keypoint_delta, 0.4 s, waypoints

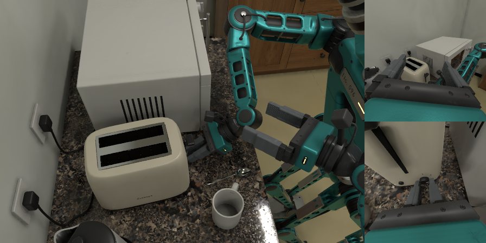R -11 860 521, -80 57 -18, -23 0 97, 23. L 133 528 390, -80 7 60, 59 26 76, 94. Camera 1806, -3 80 60, 100 4 0

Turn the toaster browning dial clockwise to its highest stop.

R497500511505491483508505473 L500500500
